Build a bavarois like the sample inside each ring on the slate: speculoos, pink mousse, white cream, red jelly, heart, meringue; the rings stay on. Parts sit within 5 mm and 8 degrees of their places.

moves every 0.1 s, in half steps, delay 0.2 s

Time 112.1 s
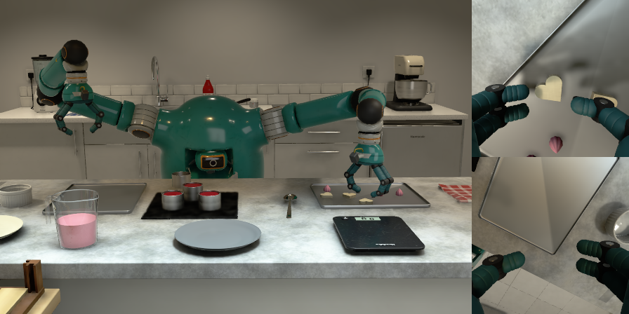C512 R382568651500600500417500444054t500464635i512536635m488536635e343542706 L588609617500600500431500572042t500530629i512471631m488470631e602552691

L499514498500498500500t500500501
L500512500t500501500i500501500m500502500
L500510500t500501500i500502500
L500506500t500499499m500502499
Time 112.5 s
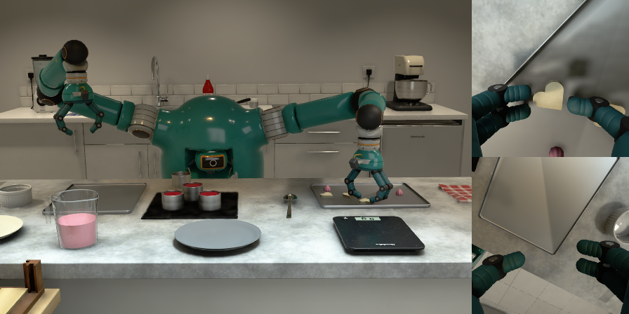C512 R382568651500600500417500444054t500464635i512536635m488536635e343542706 L588613617500600500431500572037t500526629i512473630m488472631e602552691

L500502500t500499500i500501500m500501500
Lt500499500i500501500m500501500
hold
Li500502500m500501500
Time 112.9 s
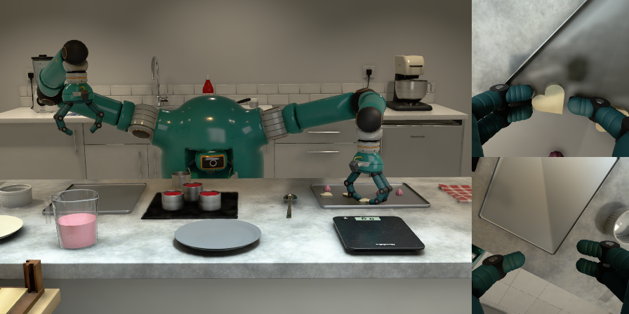C512 R382568651500600500417500444054t500464635i512536635m488536635e343542706 L588615617500600500430500572034t500526629i512475630m488475630e602553691

Lt500497500i500504500m500504500
Lt500496500i500505500m500505500
Lt500496500i500505500m500505500
Lt500497500i500505500m500505500
Lt500502500i500505500m500500501
Lt500501499i500500499m500501499
Lt500499499i500500499
Lt500496499i500501500m500503499
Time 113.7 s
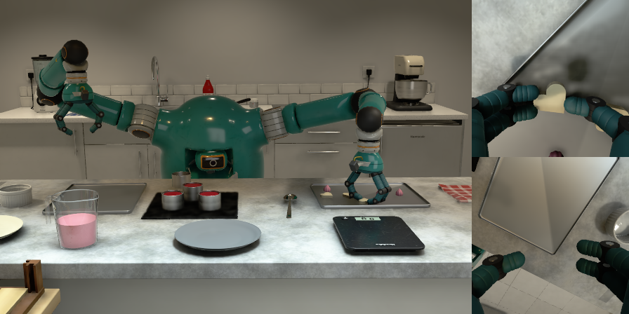C512 R382568651500600500417500444054t500464635i512536635m488536635e343542706 L588615617500600500430500572026t500523630i512481631m488479631e602553691

Lt500497499i500501500m500502500
hold
L500498500
L500496500
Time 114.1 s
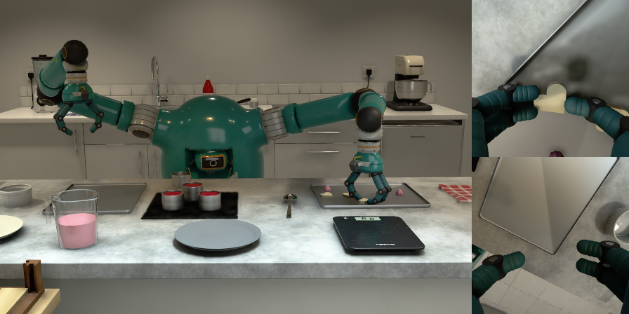C512 R382568651500600500417500444054t500464635i512536635m488536635e343542706 L588615617500600500430500572026t500523629i512481631m488480631e602553691

L500492500
L497478500
L492462499
L472444498
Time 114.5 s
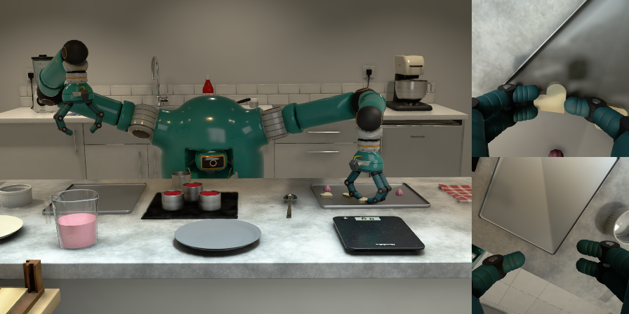C512 R382568651500600500417500444054t500464635i512536635m488536635e343542706 L588614617500600500430500572026t500523629i512481631m488480631e602553691

L446432496
L421444494e478476476
L403464494
L393482494500498500500
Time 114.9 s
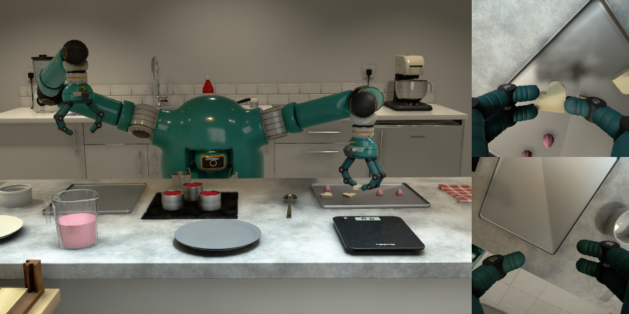C512 R382568651500600500417500444054t500464635i512536635m488536635e343542706 L580601616500600500430500572026t500523629i512481631m488480631e599549688

L389492494
L389498494
L391500493501498502500e455482453
L392500492
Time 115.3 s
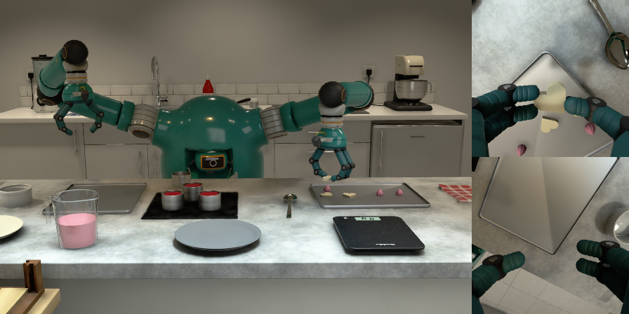C512 R382568651500600500417500444054t500464635i512536635m488536635e343542706 L559597615500600500430500571026t500523629i512481631m488480631e594547681

L389500492
L391502493
L391500493500498500500
L389500492
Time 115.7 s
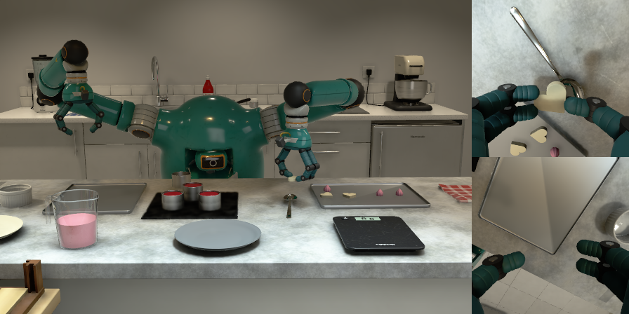C512 R382568651500600500417500444054t500464635i512536635m488536635e343542706 L535597614500600500429500571026t500523629i512481631m488480631e583544671

L389500492e424488458
L391500493e419488461
L393498494e417492465
L392500492498498501500
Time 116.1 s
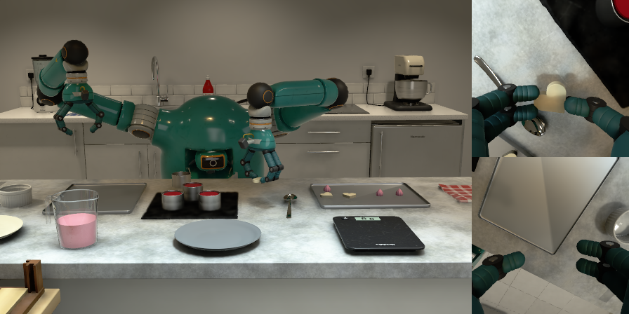C512 R382568651500600500417500444054t500464635i512536635m488536635e343542706 L511597612501600500429500570026t500523629i512481631m488480631e568542660

L392500492
L389500492
L391500493501498502500
L393504494
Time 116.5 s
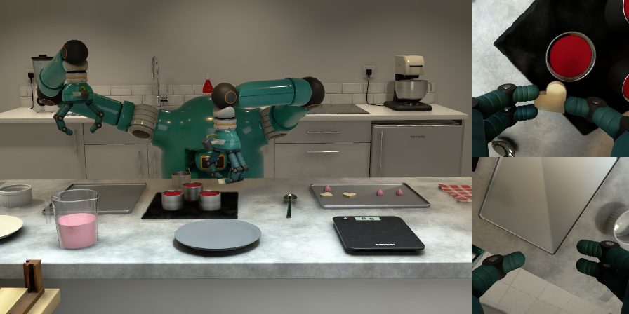C512 R382568651500600500417500444054t500464635i512536635m488536635e343542706 L487597611500600500428501569026t500523629i512481631m488480631e549541653

L401508494
L415516493e411510501
L435522494e432512504
L461524496
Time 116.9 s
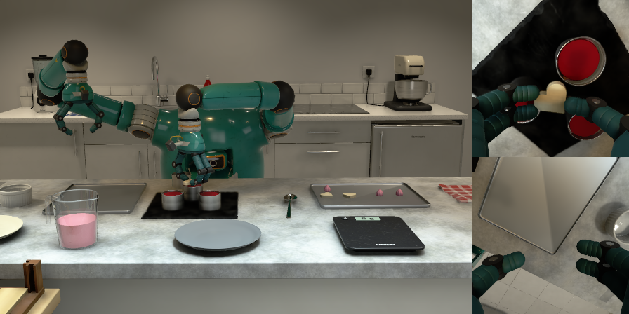C512 R382568651500600500417500444054t500464635i512536635m488536635e343542706 L464598609500600501427500569026t500523629i512481631m488480631e526544650

L482522498498498501500
L494514499
hold
hold
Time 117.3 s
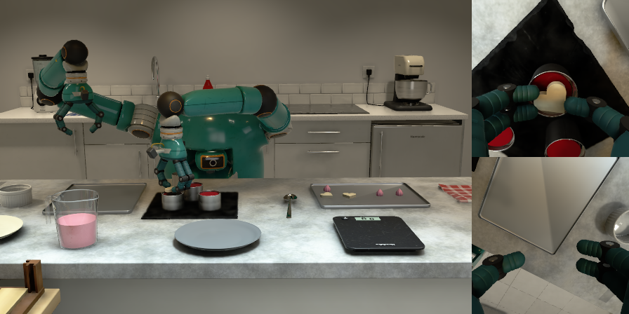C512 R382568651500600500417500444054t500464635i512536635m488536635e343542706 L454603608500600500427500568026t500523629i512481631m488480631e516547651

Lt500499500i500502499m500503499
hold
L504502499500502500500
L506502498500504500500
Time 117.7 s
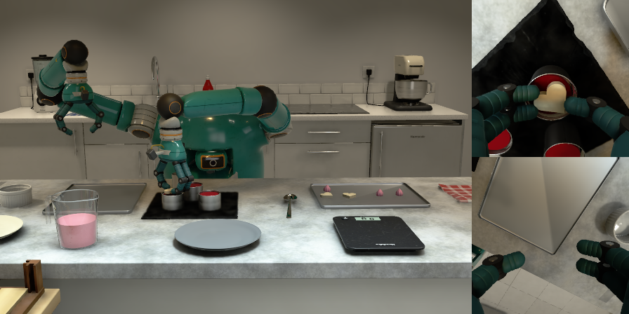C512 R382568651500600500417500444054t500464635i512536635m488536635e343542706 L454603608500600500427500568026t500523629i512481630m488480631e516547651

L504502499
hold
hold
hold
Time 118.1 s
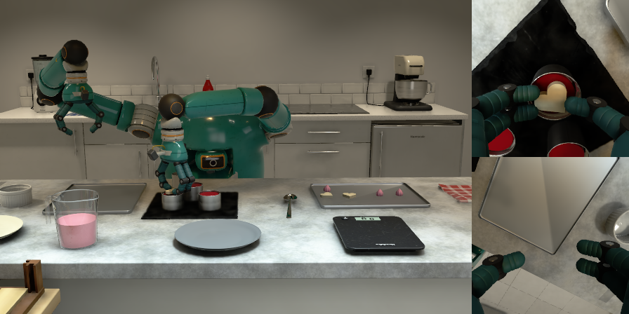C512 R382568651500600500417500444054t500464635i512536635m488536635e343542706 L455604608500600500428500569026t500523630i512481630m488480631e517547650

Lt500499500i500501500m500501500
L500502500t500499500i500501500m500501500
Lt500502500i500498500m500498500
L500500500t500503500i500497500m500497500
L500496500t500505500i500495500m500495500
L500492500t500503500
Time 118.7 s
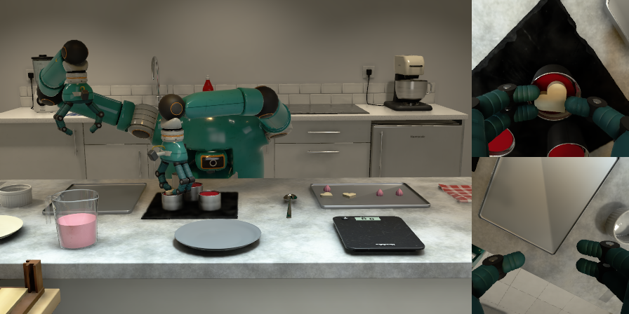C512 R382568651500600500417500444054t500464635i512536635m488536635e343542706 L455604608500600500428500569026t500524630i512481631m488480631e517547650

L509482503t500501500i500496500m500497500
L523474506
L554472511t500499500
L581478519500502500500
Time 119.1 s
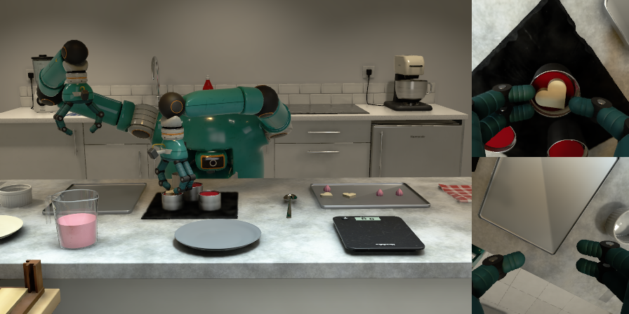C512 R381568651500600500417500444054t500464635i512536635m488536635e343542706 L456602609500600500428500569035t500528630i512476631m488475631e518546651

L598486522
L604494523502502499500
L605500524
L605500524502502499500e602492527
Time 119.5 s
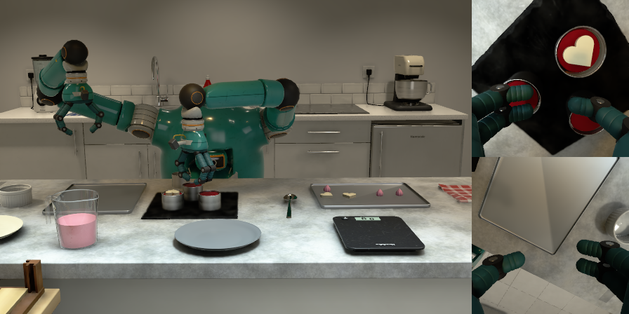C512 R382568651500600500417500444054t500464635i512536635m488536635e343542706 L471597612500600499429500570035t500527630i512475631m488475631e535542651

L605500524e597492535
L603500526502502499500e592498538
L605502524502502499500e590504542
L605500524e584504547
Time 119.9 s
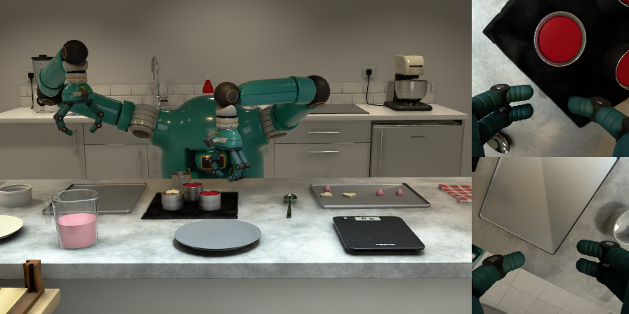C512 R382568651500600500417500444054t500464635i512536635m488536635e343542706 L494597617500600499429500571035t500527630i512475631m488475631e558540657

L605500524500502500500e581506553
L605500524
L604498523502502499500
L604498523502502499500
